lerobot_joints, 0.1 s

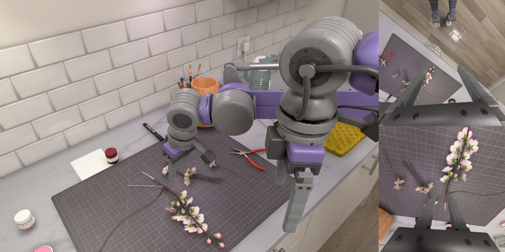R joints 6 34 87 -7 72 36, 629 -276 84, 17 -15 -97, 65 76 -1, 28. L joints -30 13 64 -4 83 30, 411 -55 272, 0 0 -100, 0 100 0, 80. Torso joints 291. Camera 514 238 630, 12 -80 -59, -99 -11 -5
{"right_j1.pos": 6.0, "right_j2.pos": 33.6, "right_j3.pos": 86.9, "right_j4.pos": -7.4, "right_j5.pos": 72.0, "right_j6.pos": 36.0, "right_grip.pos": 35, "left_j1.pos": -30.0, "left_j2.pos": 13.0, "left_j3.pos": 64.3, "left_j4.pos": -3.8, "left_j5.pos": 83.5, "left_j6.pos": 30.3, "left_grip.pos": 100, "t1.pos": 291.1}

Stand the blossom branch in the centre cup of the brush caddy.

{"right_j1.pos": 4.9, "right_j2.pos": 36.7, "right_j3.pos": 86.6, "right_j4.pos": -8.1, "right_j5.pos": 71.8, "right_j6.pos": 39.3, "right_grip.pos": 35, "left_j1.pos": -30.0, "left_j2.pos": 13.0, "left_j3.pos": 64.3, "left_j4.pos": -3.8, "left_j5.pos": 83.5, "left_j6.pos": 30.3, "left_grip.pos": 100, "t1.pos": 291.1}
